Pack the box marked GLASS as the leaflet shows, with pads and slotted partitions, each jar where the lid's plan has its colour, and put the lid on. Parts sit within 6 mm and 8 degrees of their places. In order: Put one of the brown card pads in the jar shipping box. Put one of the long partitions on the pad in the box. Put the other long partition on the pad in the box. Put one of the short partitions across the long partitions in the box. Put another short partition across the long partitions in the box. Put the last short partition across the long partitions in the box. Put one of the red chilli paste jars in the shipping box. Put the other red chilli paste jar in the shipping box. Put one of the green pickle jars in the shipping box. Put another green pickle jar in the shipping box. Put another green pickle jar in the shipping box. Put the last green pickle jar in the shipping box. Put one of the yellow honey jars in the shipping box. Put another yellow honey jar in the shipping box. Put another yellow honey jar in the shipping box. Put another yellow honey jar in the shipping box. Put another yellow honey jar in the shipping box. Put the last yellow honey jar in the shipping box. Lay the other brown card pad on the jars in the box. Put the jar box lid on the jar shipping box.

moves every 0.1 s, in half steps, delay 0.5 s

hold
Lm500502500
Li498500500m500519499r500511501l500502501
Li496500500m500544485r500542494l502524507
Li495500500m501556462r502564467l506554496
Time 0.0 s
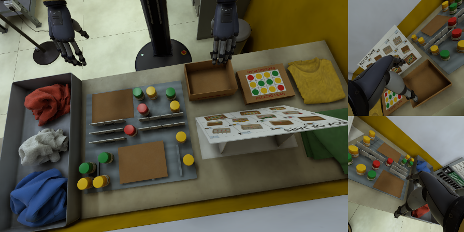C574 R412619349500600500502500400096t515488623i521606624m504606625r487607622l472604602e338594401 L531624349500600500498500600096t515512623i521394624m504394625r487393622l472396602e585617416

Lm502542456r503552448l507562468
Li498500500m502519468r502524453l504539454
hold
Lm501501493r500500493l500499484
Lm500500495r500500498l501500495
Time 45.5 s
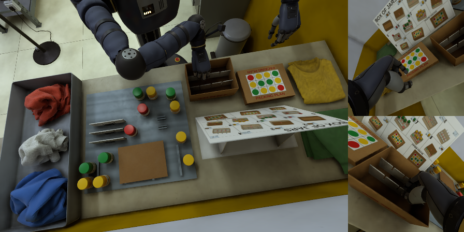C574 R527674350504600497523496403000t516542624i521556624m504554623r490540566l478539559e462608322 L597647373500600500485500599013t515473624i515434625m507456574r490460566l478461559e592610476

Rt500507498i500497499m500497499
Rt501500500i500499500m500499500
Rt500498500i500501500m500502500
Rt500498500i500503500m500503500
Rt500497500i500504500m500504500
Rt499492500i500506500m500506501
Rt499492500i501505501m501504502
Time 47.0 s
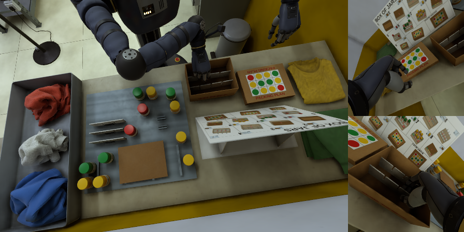C574 R527671350504600497523497403017t515531624i523563625m506563625r490540566l478539559e461607322 L597647373500600500485500599013t515473624i515434625m507456574r490460566l478461559e592610476

R414496441501502502500e404490458
R412500438e395494462
R414498438500502500500e389496468
R414500441501502502500e389498478
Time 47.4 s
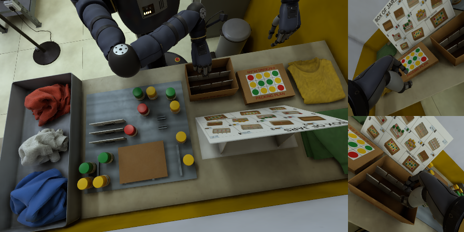C574 R523658347504600497522497402017t515531624i524563625m506563625r490540566l478539559e456599320 L597647373500600500485500599013t515473624i515434625m507456574r490460566l478461559e592610476

R413500439500502503500e385498486
R413500439500504503500e383500495
R413500439e380504504
R414500438e378504515
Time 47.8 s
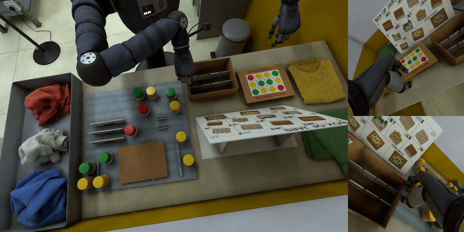C574 R502657333504600498521497402017t515531624i524563625m506563625r490540566l478539559e433598312 L597647373500600500485500599013t515473624i515434625m507456574r490460566l478461559e592610476

R414500441501502502500
R414500441
R414498438500502500500
R413498439500504500500
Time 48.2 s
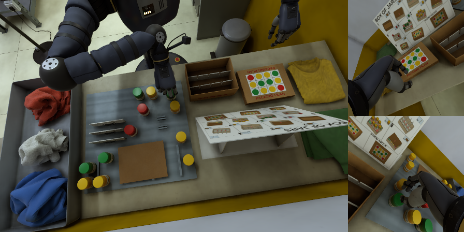C574 R482657319502600498519498402017t515531624i524563625m506563625r490540566l478539559e407598310 L597647373500600500485500599013t515473624i515434625m507456574r490460566l478461559e592610476

R413500439e405510556
R413500439500502503500
R414500441500502503500
R414500441
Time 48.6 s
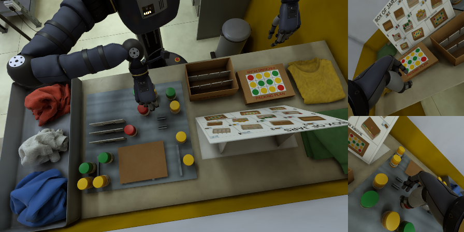C574 R466657308502600499518499402017t515531624i524563625m506563625r490540566l478539559e381601318 L597647373500600500485500599013t515473624i515434625m507456574r490460566l478461559e592610476

R413500439500502500500
R413498439500504500500
R414500438
R417504441500502503500
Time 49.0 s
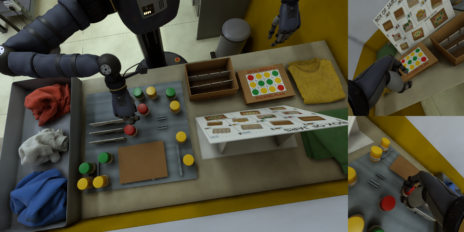C574 R447657295501600499516499401017t515531624i524563625m506563625r490540566l478539559e362604330 L597647373500600500485500599013t515473624i515434625m507456574r490460566l478461559e592610476

R429524452
R447542464500502500500
R471544479
R490536493
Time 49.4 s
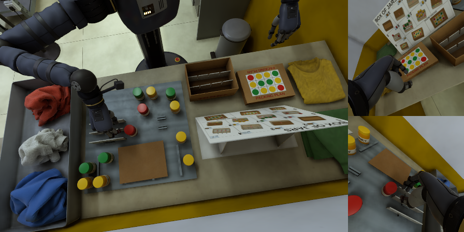C574 R426658280501600500514500401017t515531624i524563625m506563625r490540566l478539559e351608342 L597647373500600500485500599013t515473624i515434625m507456574r490460566l478461559e592610476

R499522498
hold
hold
hold
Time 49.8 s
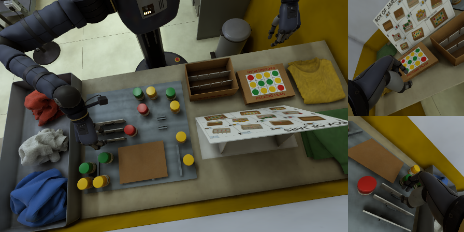C574 R416666273500600500513500401017t515531624i524563625m506563625r490540566l478539559e348610346 L597647373500600500485500599013t515473624i515434625m507456574r490460566l478461559e592610476

hold
R503512500
R503526500501500502500
R502530499
R500524500
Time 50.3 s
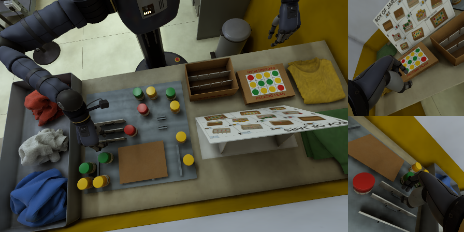C574 R416667273500600500513500401017t515531624i524563625m506563625r490540566l478539559e348610346 L597647373500600500485500599013t515473624i515434625m507456574r490460566l478461559e592610476

R500514500
R500504500
hold
hold
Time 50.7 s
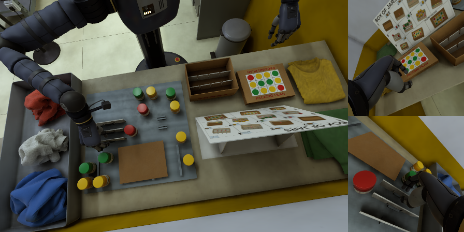C574 R416672273500600500513500401017t515531624i524563625m506563625r490540566l478539559e348610345 L597647373500600500485500599013t515473624i515434625m507456574r490460566l478461559e592610476

hold
Rt500506500i498496499m499495498
hold
Rt500506500m499495499
Rt501508499i499496500m499496499
Rt501509499i499496500m499496499
Rt501507498i499496499m499495498
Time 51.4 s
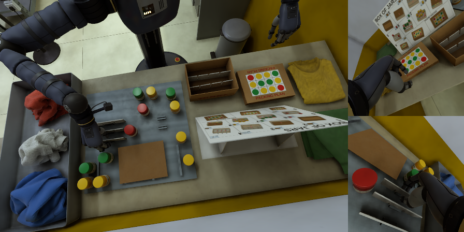C574 R416674273500600500513500401016t515531624i524562625m506562624r490540566l478539559e349611345 L597647373500600500485500599013t515473624i515434625m507456574r490460566l478461559e592610476

Rt501507498i499494498
Rt501510496i499494498m500495498
Rt502513495i500494498m500495498
Rt501514495i500494498
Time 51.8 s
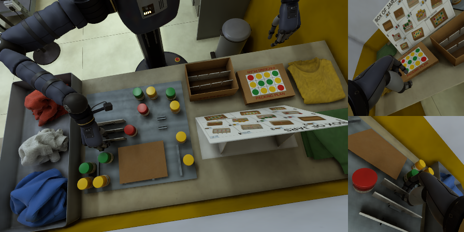C574 R416674273500600500513500401003t516539624i522558625m505556623r490540566l478539559e349611345 L597647373500600500485500599013t515473624i515434625m507456574r490460566l478461559e592610476

Rt501514494m500495497
Rt501514494m501494497
R500496500
R500480500
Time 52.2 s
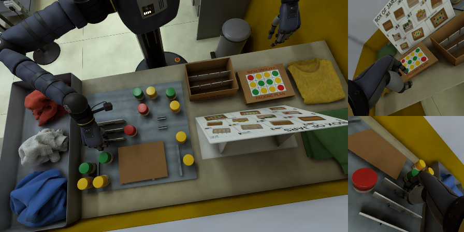C574 R416674273500600500513500401000t516541624i521555624m504555623r490540566l478539559e349611345 L597647373500600500485500599013t515473624i515434625m507456574r490460566l478461559e592610476

R500458500
R498432501
R502416503
R514416510500488500500
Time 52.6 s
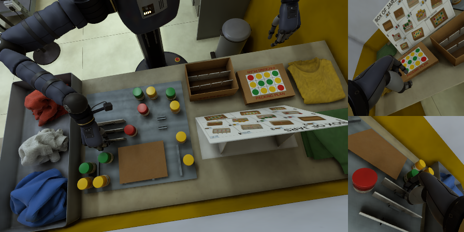C574 R416673273500600500513500401000t516542623i522555624m504555623r490540566l478539559e349611345 L597647373500600500485500599013t515473624i515434625m507456574r490460566l478461559e592610476

R531428520500476500500
R559458534500468500500
R585486550500464500500e518488477
R597500556500462500500e525484470
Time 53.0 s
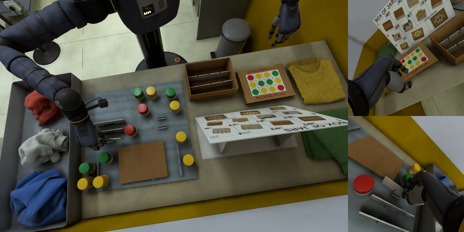C574 R416660273500600500513500401000t516542623i522556624m504555622r490540566l478539559e348610346 L597647373500600500485500599013t515473624i515434625m507456574r490460566l478461559e592610476

R597502556500462500500e530480466
R594500556502462499500e534484461
R594498556502462499500e537486459
R595502558500462500500e548484454
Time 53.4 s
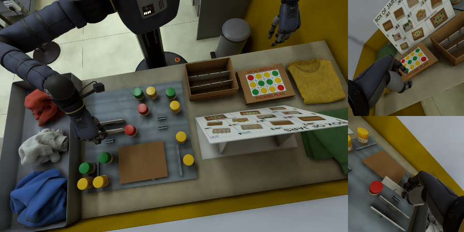C574 R428650281500600500535500406000t516542623i522556624m504555622r490540566l478539559e350608343 L597647373500600500485500599013t515473624i515434625m507456574r490460566l478461559e592610476

R595500558500462500500e552482453
R595500558502462499500e560482453
R595500558502462499500e567482452
R595500558499462498500e571482455
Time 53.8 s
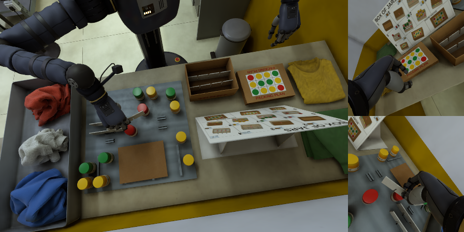C574 R452650294499600500563500422000t516542623i522556624m504555622r490540566l478539559e357604335 L597647373500600500485500599013t515473624i515434625m507456574r490460566l478461559e592610476

R594500556499464498500
R594500556502464499500
R595500558502462499500
R595500558500462500500e593488468
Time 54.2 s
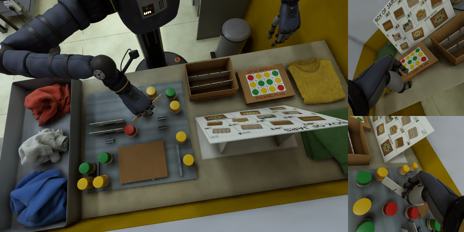C574 R473650307499600500583500444000t516542623i522556624m504555622r490540566l478539559e370600324 L597647373500600500485500599013t515473624i515434625m507456574r490460566l478461559e592610476

R595500558499462498500e595490474
R595498558500462497500e597496480
R594498556502462499500e601500487
R594500556500464500500e603500493
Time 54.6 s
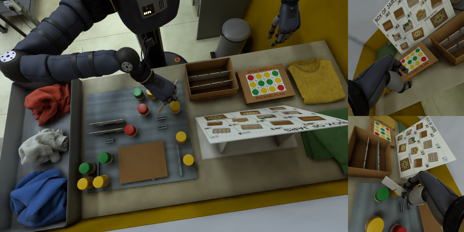C574 R494650319499600500595501469000t516542623i522556624m504555622r490540566l478539559e388597315 L597647373500600500485500599013t515473624i515434625m507456574r490460566l478461559e592610476

R592500557500464500500e603504500
R587500553500464497500e595508506
R577504546500468497500e582518508
R548514530500480497500e553522506
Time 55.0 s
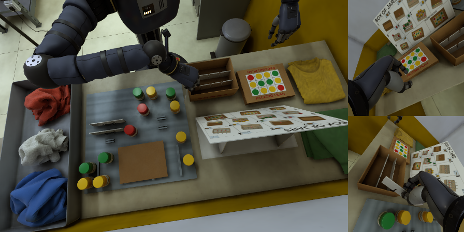C574 R515650332499600500600501497000t516542623i522556624m504555622r490540566l478539559e410596311 L597647373500600500485500599013t515473624i515434625m507456574r490460566l478461559e592610476

R522524514500492500500e527518503
R507518503e511508502
hold
R498500501500500497500
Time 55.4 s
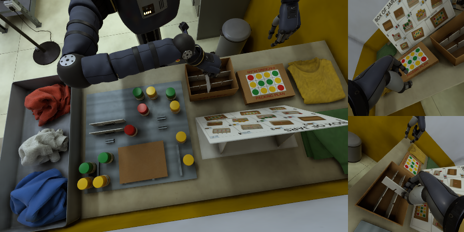C574 R531651342500600500598500520000t516542623i522556624m504555622r490540566l478539559e432598311 L597647373500600500485500599013t515473624i515434625m507456574r490460566l478461559e592610476

hold
R499500498
hold
hold
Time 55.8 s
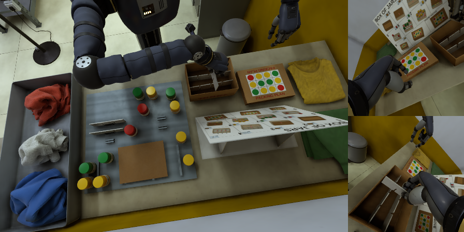C574 R534654343499600500597501524000t516542623i522556624m504555622r490540566l478539559e436600312 L597647373500600500485500599013t515473624i515434625m507456574r490460566l478461559e592610476

hold
R497500502495504496500
R493502505493506493500
R493508505493504493500
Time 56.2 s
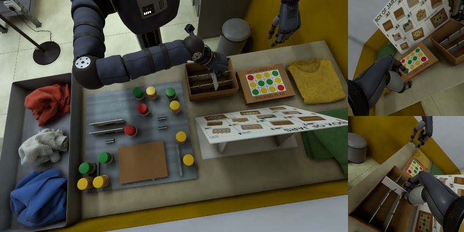C574 R534654343501600500597500524000t516542623i522556624m504555622r490540566l478539559e435600312 L597647373500600500485500599013t515473624i515434625m507456574r490460566l478461559e592610476

R497512502
R500510503499500498500
R500510503
R500508503503500500500
R500506503506500501500
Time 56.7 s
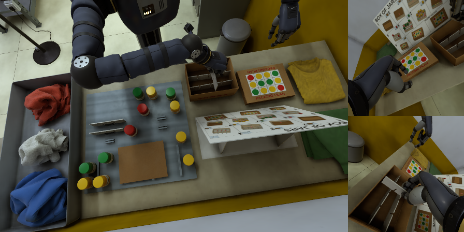C574 R533655344504600496598497521000t516542623i522556624m504555622r490540566l478539559e434599312 L597647373500600500485500599013t515473624i515434625m507456574r490460566l478461559e592610476

R500508497508500501500
R501512494510500500500
R501518494
R499520496503500500500
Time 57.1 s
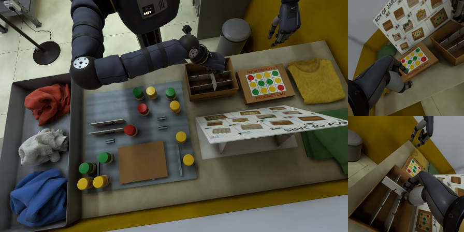C574 R533657344505600496598496521000t516542623i522556624m504555622r490540566l478539559e433601311 L597647373500600500485500599013t515473624i515434625m507456574r490460566l478461559e592610476

R499514498
hold
hold
hold
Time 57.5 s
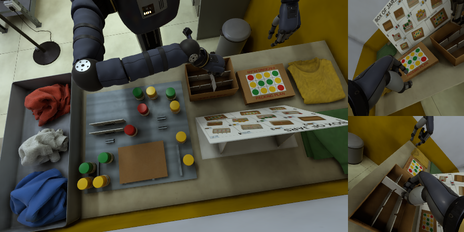C574 R534660344504600501598495521000t516542623i522556624m504555622r490540566l478539559e433604311 L597647373500600500485500599013t515473624i515434625m507456574r490460566l478461559e592610476

hold
hold
hold
R500502500
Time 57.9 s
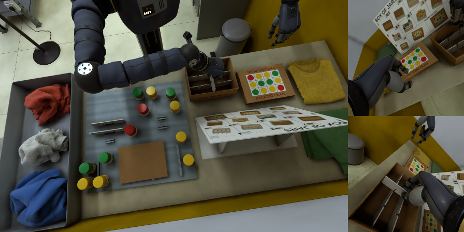C574 R533661344504600502598496521000t516542623i522556624m504555622r490540566l478539559e433605311 L597647373500600500485500599013t515473624i515434625m507456574r490460566l478461559e592610476

R500506500499500498500
R500510500
R500512500
R500516500e503502500
R500518500
R500518500
R500520500
R500516500
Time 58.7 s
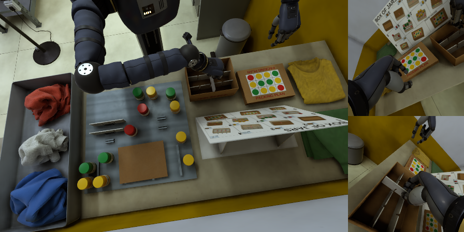C574 R534663344505600501598495521000t516542623i522556624m504555622r490540566l478539559e433606311 L597647373500600500485500599013t515473624i515434625m507456574r490460566l478461559e592610476

R500512500
R498514501
R498518501
R500522500
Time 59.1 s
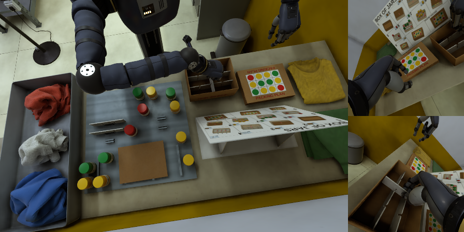C574 R534668344505600501598495521000t516542623i522556624m504555622r490540566l478539559e433608311 L597647373500600500485500599013t515473624i515434625m507456574r490460566l478461559e592610476

R500522500
R500514500
hold
hold
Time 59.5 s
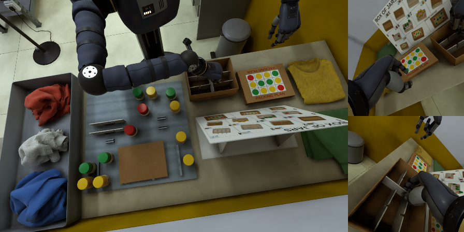C574 R534671344505600501598495521000t516542623i522556624m504555622r490540566l478539559e434610311 L597647373500600500485500599013t515473624i515434625m507456574r490460566l478461559e592610476

hold
hold
hold
Rt499502500i500496499m500497499
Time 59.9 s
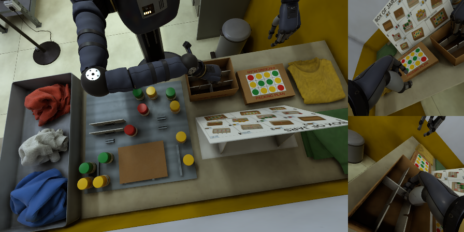C574 R534674344505600502598495521000t516542623i522556624m504555622r490540566l478539559e434612311 L597647373500600500485500599013t515473624i515434625m507456574r490460566l478461559e592610476

Rt500501500i500499500m500499500
Rt500499500i500501500m500501500
R499498498t500499499i500503500m500503500
R499480498t500498499i500504500m500504500
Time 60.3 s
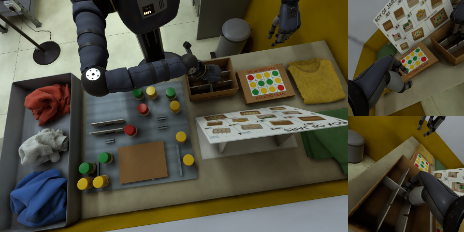C574 R534674344505600501598495521000t516542623i522556624m504555622r490540566l478539559e434612311 L597647373500600500485500599013t515473624i515434625m507456574r490460566l478461559e592610476

R500456500t500497500i500504500m500504500
R498430501500506500500t500494500e496452501
R490420497501516502500t499494501i501502501m501502502
R459444480501526502500t499494501i501502501m501503502
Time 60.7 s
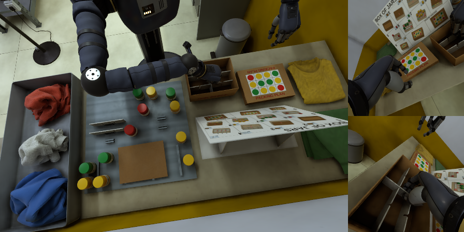C574 R534674344505600501598495521002t516540624i522557625m504556623r490540566l478539559e434611311 L597647373500600500485500599013t515473624i515434625m507456574r490460566l478461559e592610476

R426476465501532502500m501503502
R409494454501536502500i501501500m501502501
R405500452500536500500i501501500
R405500452500536500500t500499500m501501500e401494506
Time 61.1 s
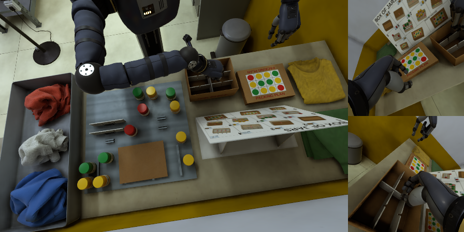C574 R533661343505600501599495515011t516535624i522561625m504560623r490540566l478539559e432603311 L597647373500600500485500599013t515473624i515434625m507456574r490460566l478461559e592610476

R406500451501536502500
R406500451502536503500
R405502452501536504500
R405500452500536503500
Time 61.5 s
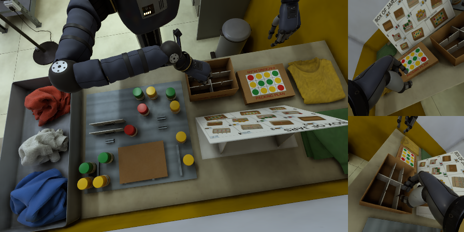C574 R515657334505600501599495489017t515531624i523563625m506563625r490540566l478539559e413601310 L597647373500600500485500599013t515473624i515434625m507456574r490460566l478461559e592610476

R405500452500536503500e411500537
R405500452500536503500
R408498453501536502500
R406500451501536502500
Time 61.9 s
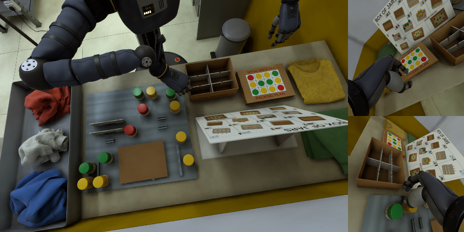C574 R494657324504600500593497463018t515530624i524563626m506563625r490540566l478539559e391601314 L597647373500600500485500599013t515473624i515434625m507456574r490460566l478461559e592610476

R406500451500536503500
R405500452500536503500
R405500452501536502500
R406500451501536502500
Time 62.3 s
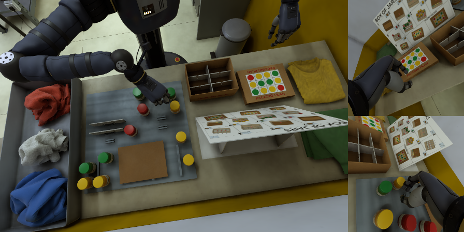C574 R473657313503600500579497439018t515530624i524563626m506563625r490540566l478539559e371603323 L597647373500600500485500599013t515473624i515434625m507456574r490460566l478461559e592610476

R406500451501536502500
R406500451500536503500
R405500452500536503500
R408502453501536502500
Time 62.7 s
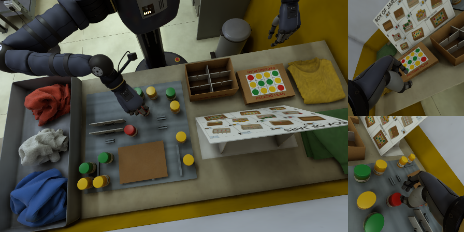C574 R452657303502600499559498419018t515530624i524563626m506563625r490540566l478539559e356607335 L597647373500600500485500599013t515473624i515434625m507456574r490460566l478461559e592610476

R412506455501536502500
R429522462500528503500
R450540474500520503500
R474544487 L500500500
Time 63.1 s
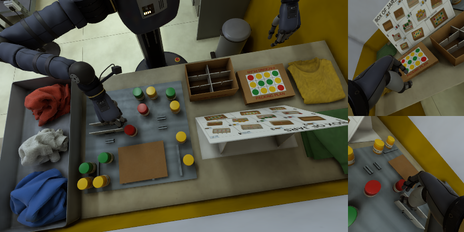C574 R432657292501600499535499406018t515530624i524563626m506563625r490540566l478539559e347610347 L597647373500600500485500599013t515473624i515434625m507456574r490460566l478461559e592610476

R489538495
R497522500500500500500
hold
R503500500
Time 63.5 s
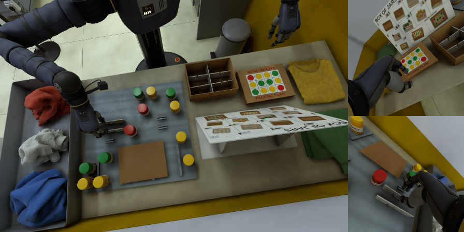C574 R415663284500600500513500401018t515530624i524563626m506563625r490540566l478539559e344611353 L597647373500600500485500599013t515473624i515434625m507456574r490460566l478461559e592610476

hold
hold
hold
R502514499
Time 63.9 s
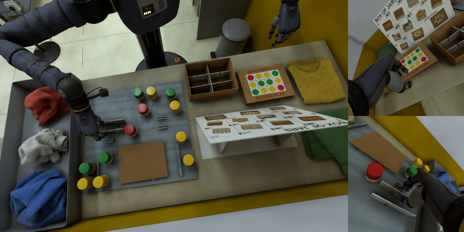C574 R414667284500600500513500401018t515530624i524563626m506563625r490540566l478539559e344611353 L597647373500600500485500599013t515473624i515434625m507456574r490460566l478461559e592610476

R503526498
R502530499
R500524500
R498514501
hold
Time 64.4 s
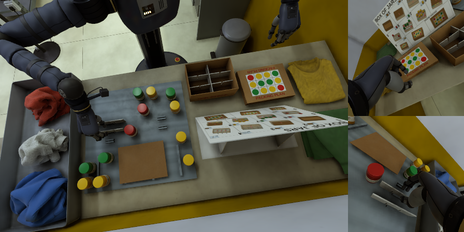C574 R415668284500600500513500401018t515530624i524563626m506563625r490540566l478539559e344611352 L597647373500600500485500599013t515473624i515434625m507456574r490460566l478461559e592610476

R500500500
hold
hold
R500500500
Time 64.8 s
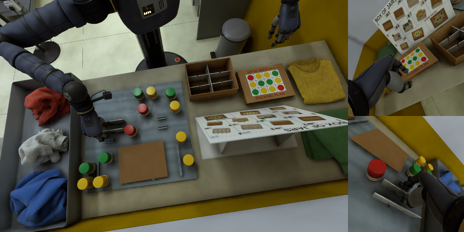C574 R415673284500600500513500401018t515530624i524563626m506563625r490540566l478539559e344611352 L597647373500600500485500599013t515473624i515434625m507456574r490460566l478461559e592610476

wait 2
Rt500507500i498495499m499495498
hold
Rt500507500i498495499m499495499
Rt501509498i499495499m499496499
Rt501508498i499495499m499496499
Ri500495498m499495498
Rt501508498i500494498
